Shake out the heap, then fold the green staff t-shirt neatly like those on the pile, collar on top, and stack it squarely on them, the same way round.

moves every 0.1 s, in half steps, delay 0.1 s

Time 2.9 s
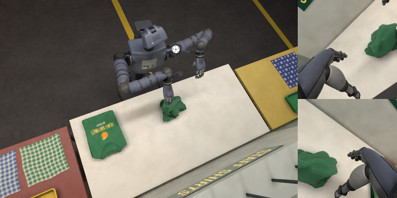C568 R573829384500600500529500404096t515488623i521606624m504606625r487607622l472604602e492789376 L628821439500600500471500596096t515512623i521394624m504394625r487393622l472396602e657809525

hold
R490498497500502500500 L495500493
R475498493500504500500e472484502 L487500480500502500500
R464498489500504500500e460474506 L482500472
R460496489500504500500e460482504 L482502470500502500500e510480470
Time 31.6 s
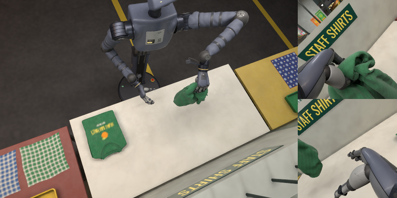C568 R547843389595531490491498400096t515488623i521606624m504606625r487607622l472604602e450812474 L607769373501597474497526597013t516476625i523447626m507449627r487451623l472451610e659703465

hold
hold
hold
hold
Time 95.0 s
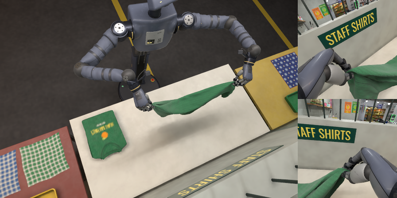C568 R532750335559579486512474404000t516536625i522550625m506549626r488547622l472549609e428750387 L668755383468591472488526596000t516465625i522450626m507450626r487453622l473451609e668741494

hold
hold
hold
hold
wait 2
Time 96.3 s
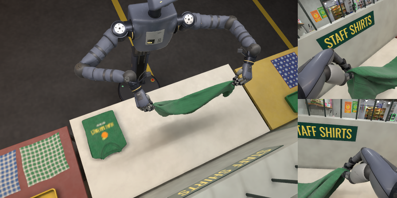C568 R535757337562578486511474404001t516539624i521554626m506556626r487558623l469560612e429754387 L663750382468590471493528596000t516465625i522450626m507450626r487453622l473451609e668741493

R516552516501498496500t499461500i499539499m498533499r500533498l502529498 L467466497498508498500
R518552516501498496500t500476499i499521498m499515498r502516497l501516497 L469464496496508499500
R518552516501498494500i499509498m499507499r501508498l502510497 L469466496496508501500
R518552516499500494500 L467466497496508501500m498512493
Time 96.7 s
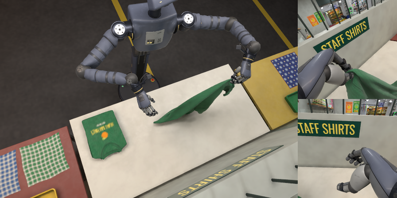C568 R539769340565575488512475404071t515503624i521590626m504588625r487590621l471587610e429760389 L656743381467590471499530595000t516465625i522450626m507450626r487453622l473451609e668741490

R518550516499500494500l501506498 L467464497496508499500
R518550516501498494500 L467462495496508499500
R516552514501498496500 L467466495498508498500
R516552514501500496500 L467466495498506498500
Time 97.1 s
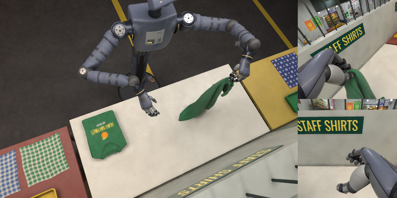C568 R544781344568572489511474404073t515502624i521591625m504591625r487591621l472593608e431768391 L647734380467590471506533594000t516465625i522450626m502451626r487453622l473451609e669741485

R518550514501500494500 L467466497496506501500
R518550516501498494500 L467464497496508501500
R518550516499498494500e515556524 L467466497496508499500
R517546518499498494500e530598552 L469466496496508499500
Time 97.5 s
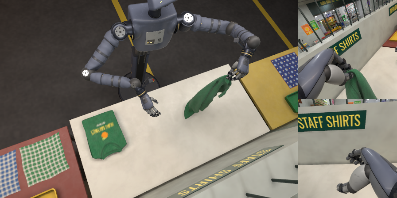C568 R549792347572569490511474404073t515502624i521591625m504591625r487591621l472593608e433778395 L640727379466589470511536593000t516465625i522450626m502451626r487453622l473451609e668741479

R497534519499498494500e518594568 L469466496498508498500
R476518519495496493500e489552564 L467466497498508498500
R469508521493494491500e471522553 L465466497496508499500
R465508523493494491500e466510549 L465464497496508501500
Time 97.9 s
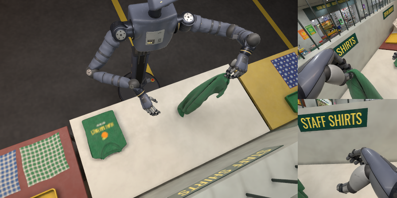C568 R544796351576565490513470406073t515502624i521591625m504591625r487591621l472593608e432791408 L633719378465589470517538591000t516465625i522450626m502451626r487453622l473451609e668739473

R467508523495494493500e466504545 L467464497496508501500
R469508523495494493500e466500543 L469464494496506499500
R471508522495494491500e468498543 L469466494496506499500
R471510522493494491500e468498545 L469466496498508498500
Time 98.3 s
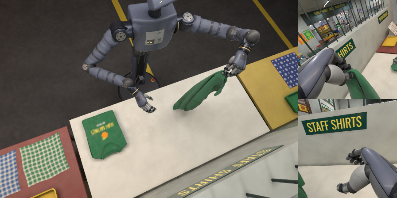C568 R538798356579560491515465407073t515502624i521591625m504591625r487591621l472593608e425792418 L627713377464588469521540589000t516465625i522450626m502451626r487453622l473451609e667737466

R469508523493494491500e472498546 L467466497498508498500
R467508523495492491500e474496546 L465466497496508499500
R469508523495492493500e476492544 L465466497496508499500
R471508520495494493500e477490538 L469466496496508501500
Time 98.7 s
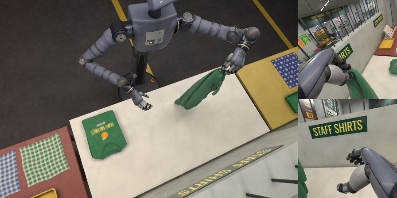C568 R531799362584554492518459411073t515502624i521591625m504591625r487591621l472593608e419791429 L619704376463588469528542586000t516465625i522450626m502451626r487453622l473451609e665734459

R482506513e485494524 L481478497498504500500
Re495498509
R502500502500500498500
hold
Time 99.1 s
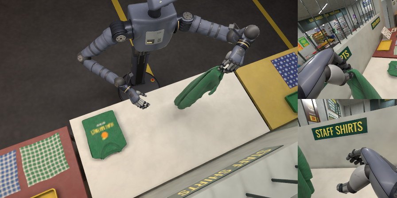C568 R529800363585552492518458411073t515502624i521591625m504591625r487591621l472593608e417790432 L617702376463588469529542586000t516465625i522450626m502451626r487453622l473451609e664732457

R500500500
hold
hold
hold
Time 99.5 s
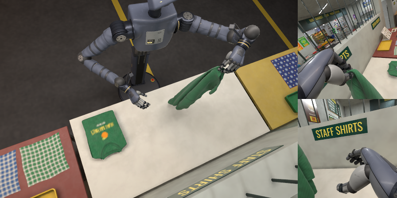C568 R529800363585552492518458411073t515502624i521591625m504591625r487591621l472593608e417790432 L617702376463587469529543586000t516465625i522450626m502451626r487453622l473451609e664732457

hold
hold
hold
hold
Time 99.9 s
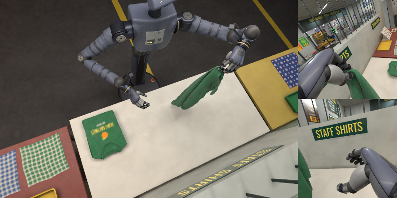C568 R529800363585552492518458411073t515502624i521591625m504591625r487591621l472593608e417790432 L617703376463587469529543586000t516465625i522450626m502451626r487453622l473451609e664732457

hold
hold
hold
hold
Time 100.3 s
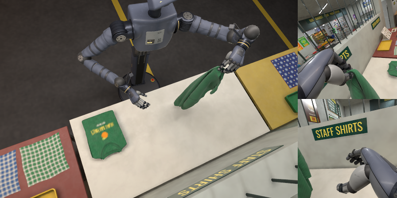C568 R529800363585552492518458411073t515502624i521591625m504591625r487591621l472593608e417790432 L617702376463587469529542586000t516465625i522450626m502451626r487453622l473451609e664732457

hold
hold
hold
hold
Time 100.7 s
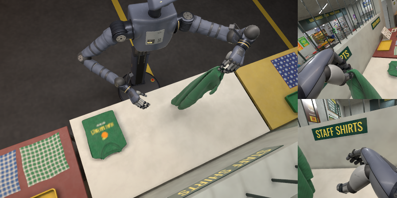C568 R529800363585552492518458411073t515502624i521591625m504591625r487591621l472593608e417790432 L617702376463587469529543586000t516465625i522450626m502451626r487453622l473451609e664732457

hold
hold
hold
hold
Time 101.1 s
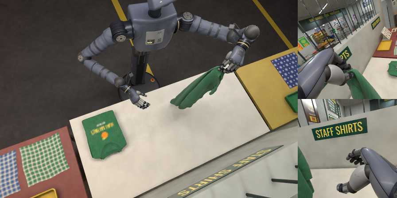C568 R529800363585552492518458411073t515502624i521591625m504591625r487591621l472593608e417790432 L617702376463587469529542586000t516465625i522450626m502451626r487453622l473451609e664732457

hold
hold
hold
hold
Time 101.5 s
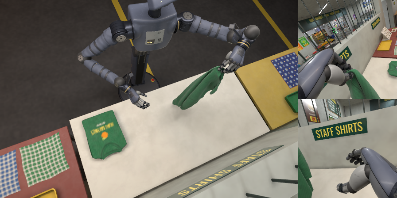C568 R529800363585552492518458411073t515502624i521591625m504591625r487591621l472593608e417790432 L617702376463587469529542586000t516465625i522450626m502451626r487453622l473451609e664732457

hold
hold
hold
hold
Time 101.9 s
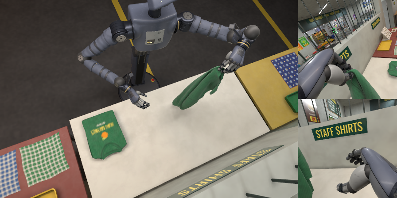C568 R529800363585552492518458411073t515502624i521591625m504591625r487591621l472593608e417790432 L617702376463587469529543586000t516465625i522450626m502451626r487453622l473451609e664732457

hold
hold
hold
hold
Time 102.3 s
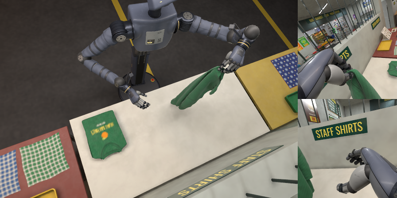C568 R529800363585552492518458411073t515502624i521591625m504591625r487591621l472593608e417790432 L617702376463587469529542586000t516465625i522450626m502451626r487453622l473451609e664732457

hold
hold
hold
hold
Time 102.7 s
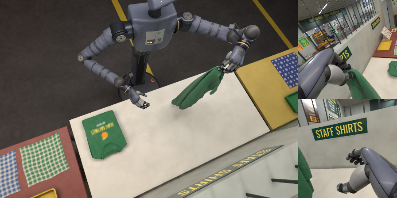C568 R529800363585552492518458411073t515502624i521591625m504591625r487591621l472593608e417790432 L617702376463587469529542586000t516465625i522450626m502451626r487453622l473451609e664732457

hold
hold
hold
L494492497500488500500
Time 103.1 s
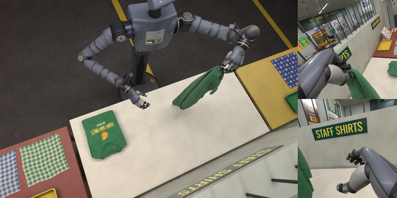C568 R529800363585552492518458411073t515502624i521591625m504591625r487591621l472593608e417790432 L617702376463587469529543586000t516465625i522450626m502451626r487453622l473451609e664732457

L489486491500478500500
L486484490500474500500
L486486490500472500500
L486486490500472500500
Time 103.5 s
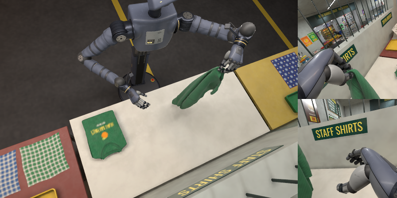C568 R529800363585552492518458411073t515502624i521591625m504591625r487591621l472593608e417790432 L615699373470588462509542590000t516465625i522450626m502451626r487453622l473451609e663729456

L488484490500472500500
L488486490500474500500
L488486488500474500500
L486486488498472500500
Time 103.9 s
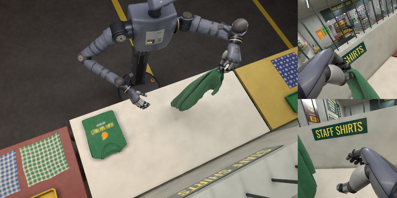C568 R529800363585552492518458411073t515502624i521591625m504591625r487591621l472593608e417790432 L613697371477588457493542590000t515465625i522450626m502451626r487453622l473451609e661724452

L486484490498472500500
L486484490500472498500e483466480
L486486488502474498500e481464478
L486486488500474500500
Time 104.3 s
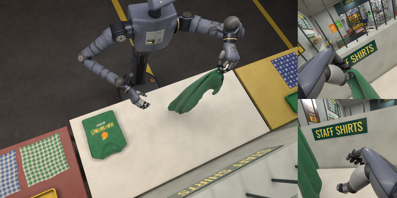C568 R529800363585552492518458411073t515502624i521591625m504591625r487591621l472593608e417790432 L610694368487588453475543587000t515465625i522450626m502451626r487453622l473451609e658717448

L486486490500472500500
L488486490500472500500
L488484488500472500500
L486486488500472500500
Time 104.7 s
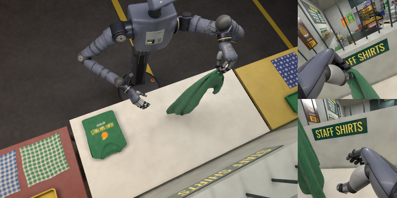C568 R529800363585552492518458411073t515502624i521591625m504591625r487591621l472593608e417790432 L608690365498587452454542578000t515465625i522450626m502451626r487453622l473451609e652710442

L486486488500474500500
L486484488500474500500
L486486488500472500500e466458485
L486486488500472500500e465450495
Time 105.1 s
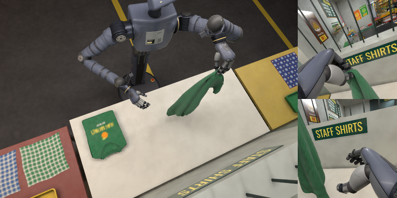C568 R529800362585552492518458411073t515502624i521591625m504591625r487591621l472593608e417790432 L605687362508588452439542567000t515465625i522450626m502451626r487453622l473451609e644702437

L488484490500474500500e463450497
L486484490500474500500e459452496
L486486488500472498500e457454494
L488486486500472498500e453454495
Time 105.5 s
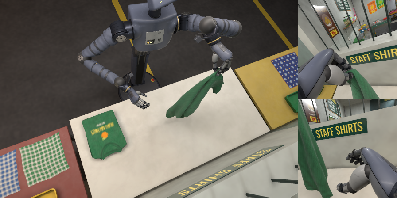C568 R529800363585552492518458411073t515502624i521591625m504591625r487591621l472593608e417790432 L603685360517588455428542555000t515465625i522450626m502451626r487453622l473451609e635692436

L488486486500472500500e451456497
L486486488500474500500e447458495
L486484490500474500500e445462496
L488484488498472500500e441466494
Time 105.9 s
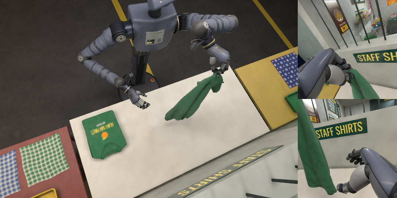C568 R529800363585552492518458411073t515502624i521591625m504591625r487591621l472593608e417790432 L600681356527588460417542537000t514465625i522450626m502451626r487453622l473451609e624682435

L490486487498474500500e443470494
L493492493500486500500e463482495
L498496498500496500500
hold
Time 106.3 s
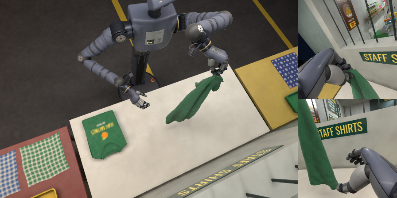C568 R529800362585552492518458411073t515502624i521591625m504591625r487591621l472593608e417790432 L599680355531588463414542529000t514465625i522450626m502451626r487453622l473451609e615678434

hold
hold
hold
hold
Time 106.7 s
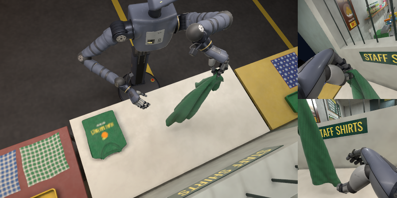C568 R529800363585552492518458411073t515502624i521591625m504591625r487591621l472593608e417790432 L600680355530588462414542529000t514465625i522450626m502451626r487453622l473451609e616678434

hold
hold
hold
hold
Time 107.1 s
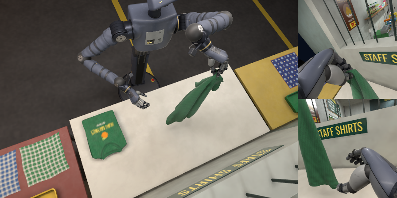C568 R529800363585552492518458411073t515502624i521591625m504591625r487591621l472593608e417790432 L599680355530588462414542529000t514465625i522450626m502451626r487453622l473451609e616679434

hold
hold
hold
hold
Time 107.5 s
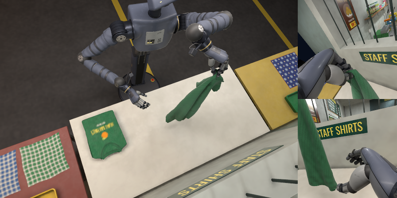C568 R529800363585552492518458411073t515502624i521591625m504591625r487591621l472593608e417790432 L599680355530588462414542529000t514465625i522450626m502451626r487453622l473451609e616679434

hold
hold
hold
hold
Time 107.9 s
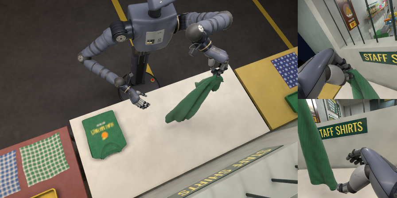C568 R529800363585552492518458411073t515502624i521591625m504591625r487591621l472593608e417790432 L599680355530588462414542529000t514465625i522450626m502451626r487453622l473451609e616679434

hold
hold
hold
hold
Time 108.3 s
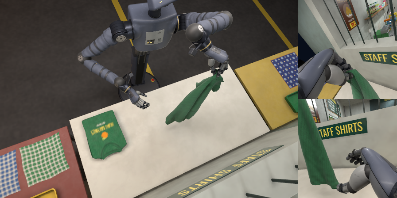C568 R529800363585552492518458411073t515502624i521591625m504591625r487591621l472593608e417790432 L599680355530588462414542529000t514465625i522450626m502451626r487453622l473451609e616679434

hold
hold
hold
hold
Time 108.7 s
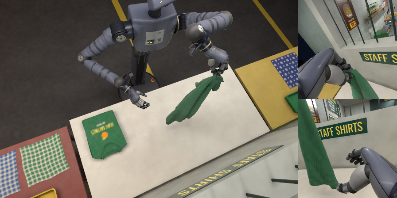C568 R529800363585552492518458411073t515502624i521591625m504591625r487591621l472593608e417790432 L599680355530588462414542529000t514465625i522450626m502451626r487453622l473451609e616679434

hold
hold
hold
hold
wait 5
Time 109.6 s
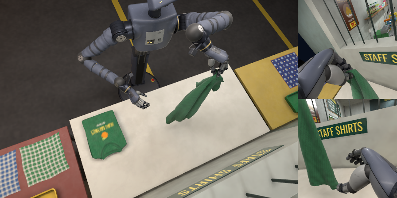C568 R529800363585552492518458411073t515502624i521591625m504591625r487591621l472593608e417790432 L599680355530588462414542529000t514465625i522450626m502451626r487453622l473451609e616679434

hold
hold
hold
hold
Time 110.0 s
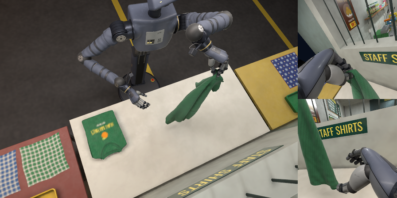C568 R529800363585552492518458411073t515502624i521591625m504591625r487591621l472593608e417790432 L599680355530588462414542529000t514465625i522450626m502451626r487453622l473451609e616679434

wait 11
R500498502502500498500
R502498502507500495500
R505496503515502490500
R506496503520502483500
R506496503525502478500e502500498
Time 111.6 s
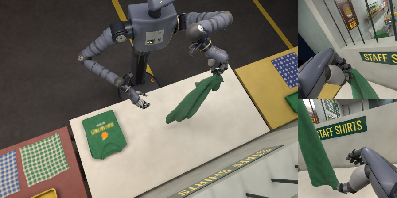C568 R530799363589545497514466407073t515502624i521591625m504591625r487591621l472593608e418791432 L599680355530588462414542529000t514465625i522450626m502451626r487453622l473451609e616679434

R506494503531502475500
R506492503536504471500
R508492501542504466500
R508490499547504463500e506506499
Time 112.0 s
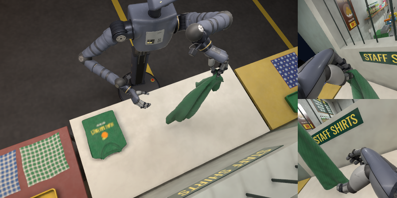C568 R532797364597524504506490401073t515502624i521591625m504591625r487591621l472593608e419792433 L599680355530588462414542529000t514465625i522450626m502451626r487453622l473451609e616678434

R508486497553504460500e506506497
R505488495556504456500e508510501
R503490492562506451500e511512505
R501490490567506448500e511512505
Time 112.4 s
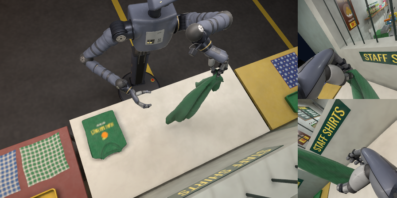C568 R533793363600493504506525403073t515502624i521591625m504591625r487591621l472593608e421794433 L599680355530588462414542529000t514465625i522450626m502451626r487453622l473451609e616678434

R500492486571506446500e513514504
R497496482575506443500
R495500478578506439500
R493504477580504436500
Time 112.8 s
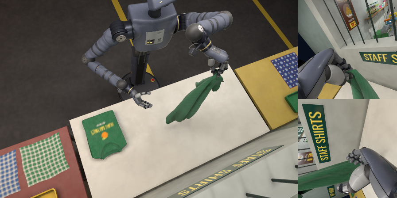C568 R533790358587453484523567430073t515502624i521591625m504591625r487591621l472593608e424798434 L599680355530588462414542529000t514465625i522450626m502451626r487453622l473451609e616678434

R492510475582504436500
R490518473586506433500
R490526473587506431500e517516506
R492530475587504429500e512510498
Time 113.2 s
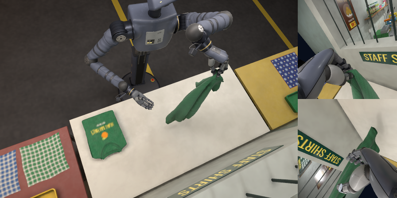C568 R529793351555438444561576477073t515502624i521591625m504591625r487591621l472593608e428801435 L599680355530588462414542529000t514465625i522450626m502451626r487453622l473451609e616679434

R495536478589504427500e516512502
R497542482590504425500e519514507
R498546486588506423500e519514505
R503550492586506423500e519516505
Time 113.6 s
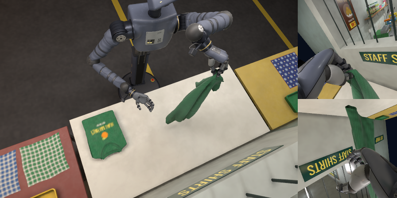C568 R527804344521473406596523514073t515502624i521591625m504591625r487591621l472593608e432804436 L599680355530587462414542529000t514465625i522450626m502451626r487453622l473451609e616678434

R508550497586506423500e519516505
R510548501586506423500e519514505
R512548502582508424500e519512505
R515546506580510424500e519512505
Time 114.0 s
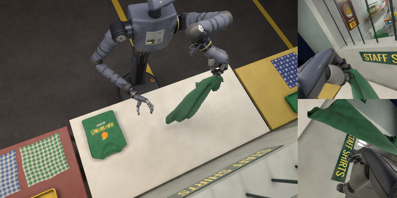C568 R528816344515520403593465507073t515502624i521591625m504591625r487591621l472593608e436807437 L599680355530588462414542529000t514465625i522450626m502451626r487453622l473451609e616678434

R518542510578510424500e519512503
R520540511575512427500e517510504
R520536511571514429500e517510504
R520530511567514432500e517510504
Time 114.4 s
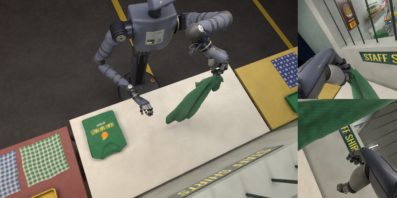C568 R533826347531559426558426466073t515502624i521591625m504591625r487591621l472593608e440810438 L599680355530588462414542529000t514465625i522450626m502451626r487453622l473451609e616679434

R518528512564514437500e515508504
R518526512562516439500e515508504
R516524512558516441500e515508504
R516520510553516446500e512506502
